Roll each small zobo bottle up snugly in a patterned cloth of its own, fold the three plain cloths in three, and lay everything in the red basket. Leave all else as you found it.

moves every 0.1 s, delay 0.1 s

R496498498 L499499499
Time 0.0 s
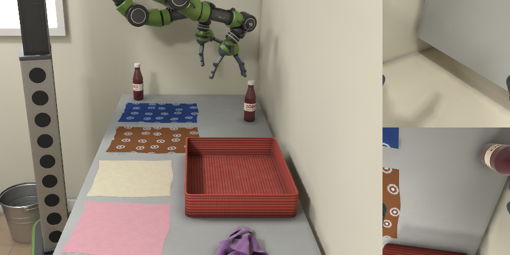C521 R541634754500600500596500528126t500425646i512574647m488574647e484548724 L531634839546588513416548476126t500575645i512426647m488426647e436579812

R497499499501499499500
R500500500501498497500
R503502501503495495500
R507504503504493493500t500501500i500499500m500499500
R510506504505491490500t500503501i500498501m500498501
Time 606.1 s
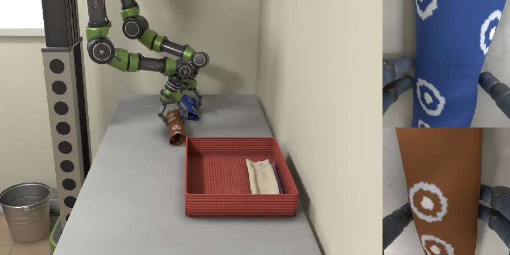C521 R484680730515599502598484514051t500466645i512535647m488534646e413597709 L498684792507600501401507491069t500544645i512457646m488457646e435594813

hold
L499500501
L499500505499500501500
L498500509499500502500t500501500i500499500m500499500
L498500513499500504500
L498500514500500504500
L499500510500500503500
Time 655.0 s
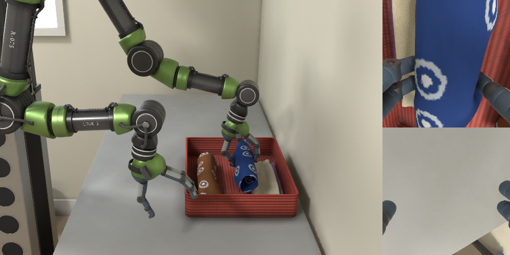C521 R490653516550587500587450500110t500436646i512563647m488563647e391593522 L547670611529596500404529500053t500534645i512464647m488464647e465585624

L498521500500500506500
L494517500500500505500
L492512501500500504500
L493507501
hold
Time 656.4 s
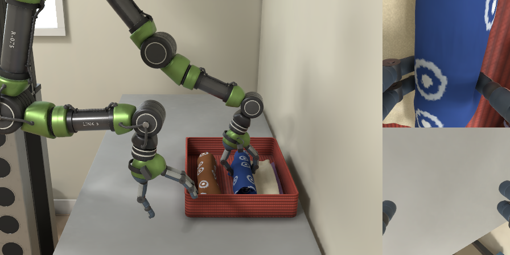C521 R490653516550587500587450500110t500436646i512563647m488563647e391593522 L545678611521598500402521500053t500534645i512464647m488464647e476578622

L498500500
L497503500
L495505501500500501500
L494505501500500502500
L492505501
L491504500500500502500
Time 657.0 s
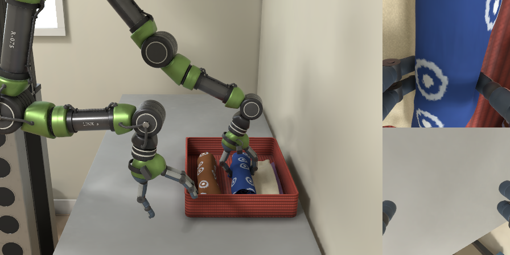C521 R490653516550587500587450500110t500436646i512563647m488563647e391593522 L544680612520598500402520500053t500534645i512464647m488464647e477578622

L489504500500500502500
L489503500500500503500
L490502501
L491501501500500502500
hold
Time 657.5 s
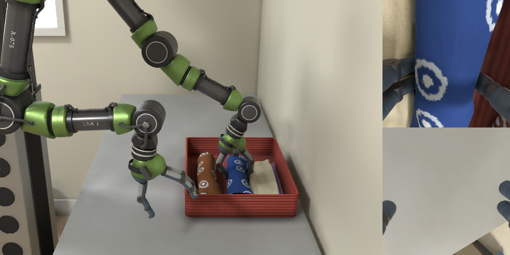C521 R490653516550587500587450500110t500436646i512563647m488563647e391593522 L541682612517599501401517500053t500534645i512464647m488464647e477578622

L496500500
hold
hold
hold
hold
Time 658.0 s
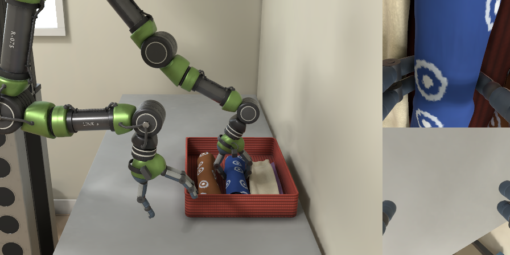C521 R490653516550587500587450500110t500436646i512563647m488563647e391593522 L539683612516599501401516500053t500534645i512464647m488464647e476578622

hold
L498500500
Lt500484497i500514498m500514498
L498500500t500496499i500505499m500505499
Lt500504501i500499500m500499500
Lt500505501i500498500m500498500
hold
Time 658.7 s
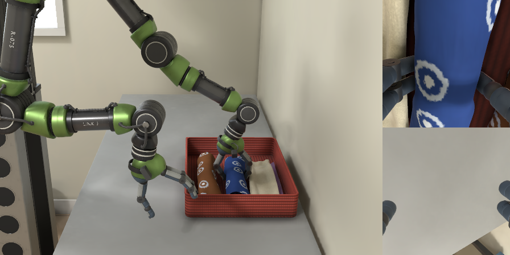C521 R490653516550587500587450500110t500436646i512563647m488563647e391593522 L539683612516599500401516500055t500536645i512464647m488464647e476578622

Lt500504500i500496500m500497500
Li500497500
Li500498500
hold
Lt500502500i500498500m500497500
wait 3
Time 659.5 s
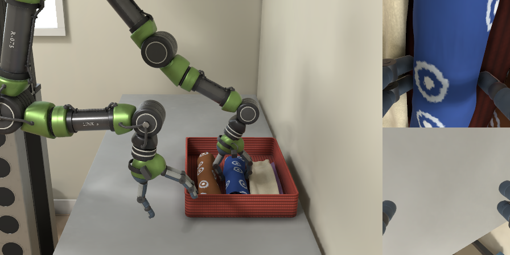C521 R490653516550587500587450500110t500436646i512563647m488563647e391593522 L539683612516599501401516500066t500542645i512459647m488459647e476578622

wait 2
L499495501t500501500i500499500
L499491500t500503500i500496500m500497500
L499484500
L498478500t500504500i500496500m500496500
L498474500t500504500i500496500m500495500
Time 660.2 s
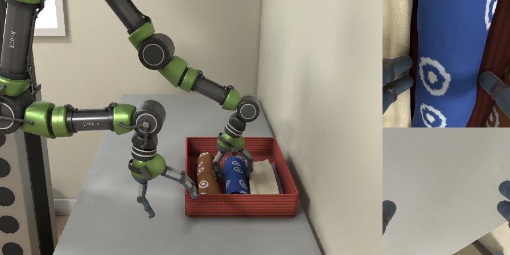C521 R490653516550587500587450500110t500436646i512563647m488563647e391593522 L539680612516599501401516500071t500545645i512456647m488457647e474579623

L497472501500500498500t500504500
L496472501500500496500t500506500i500495500m500494500
L495472501500500494500t500504500m500497500
L494473500500500493500t500506500i500494500m500494500
L493473500500500493500t500503500m500496500
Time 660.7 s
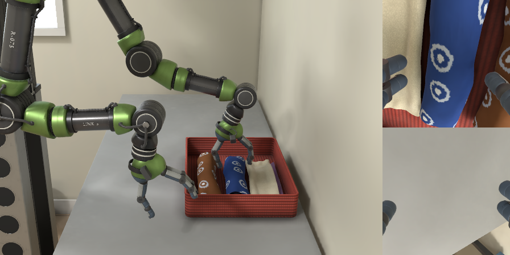C521 R490653516550587500587450500110t500436646i512563647m488563647e391593522 L539671612519598501402519500083t500551645i512451647m488450647e464586624

L492473501500500492500t500506500i500494500m500494500
L491473501500500492500t500504500
L491473502500500491500t500506500i500494500m500494500
L491474502500500490500m500496500
L490475503500500490500t500505500i500494500m500495500
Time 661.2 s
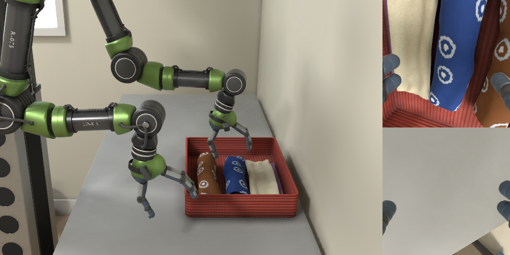C521 R490653516550587500587450500110t500436646i512563647m488563647e391593522 L536660612530596501404530500097t500558646i512444647m488444647e452591626

L490477503500500491500t500504500m500496500
L492481503500500492500t500504500i500496500m500496500
L494486502500500494500
L496491501500500496500
hold
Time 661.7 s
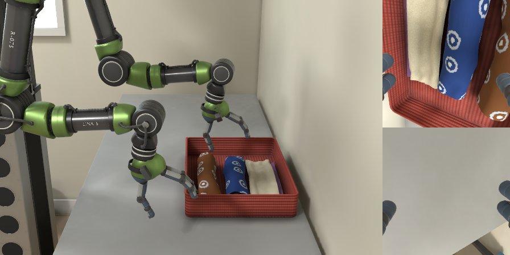C521 R490653516550587500587450500110t500436646i512563647m488563647e391593522 L533651613541591500409541500110t500564646i512437647m488437647e441594627

hold
hold
hold
R497499500t500499500m500501500 L490499503500500499500t500501500i500499500m500499500
R496498501500500499500t500497500i500503500m500503500 L481499506500500498500t500502500i500497500m500497500
R494496501 L469498510500500497500t500502500
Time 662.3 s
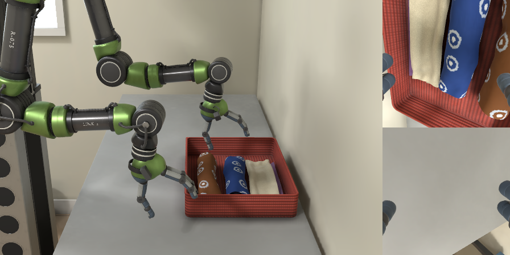C521 R490653516550587500587450500110t500436646i512563647m488563647e391593522 L533650613543591501409543500111t500565646i512437647m488437647e440595627

R492495501500500498500t500496500i500504500m500503500 L460498513500500496500t500503500i500497500m500496500
R491495501500500498500 L453497514500500496500
R491495501500500498500t500497500i500503500m500503500 L451497515500501496500t500504500i500497500m500497500
R492494501500500498500 L450497515500501495500
R492495501500500498500t500497500i500503500m500504500 L451498516500500495500t500503500i500497500m500497500
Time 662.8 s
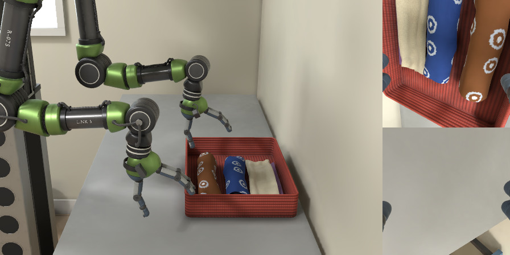C521 R487651516552585500585448500121t500430646i512569647m488568647e388592523 L516649618547588500412547500121t500570645i512432647m488431647e422597630

R492495501500500497500m500502500 L451498516500500495500t500502500i500498500
R492494502t500497500i500503500m500503500 L451497515500500495500t500503500i500497500m500497500
R491494502500500498500 L450497515500500496500
R492495502500501498500t500497500i500502500m500502500 L452497515500500496500t500502500i500497500m500498500
R493496501 L457497513500500496500
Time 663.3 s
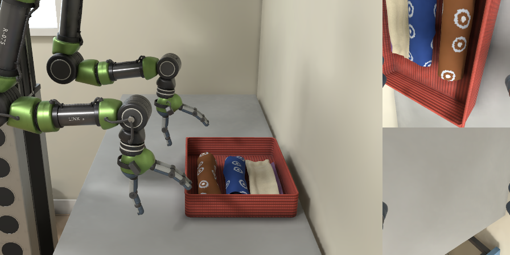C521 R484649517554584500584446500126t500426646i512573647m488573647e383590523 L496649624553585500415553500126t500574645i512427647m488427647e398594633

R494497500500500498500t500499500i500501500m500501500 L466498511t500501500i500499500m500499500
R496498500 L478499507500500498500
hold
hold
L499500500
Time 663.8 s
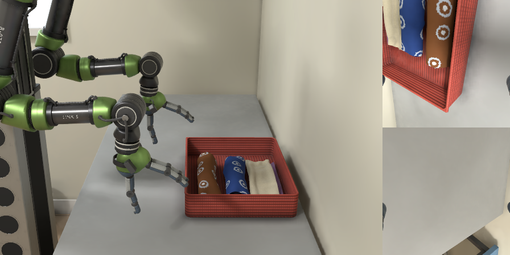C521 R482648517556583500583444500126t500425646i512574647m488574647e380588523 L486648628556583500417556500126t500575645i512426647m488426647e383590633

hold
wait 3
R500500501 L500501500
hold
hold
hold
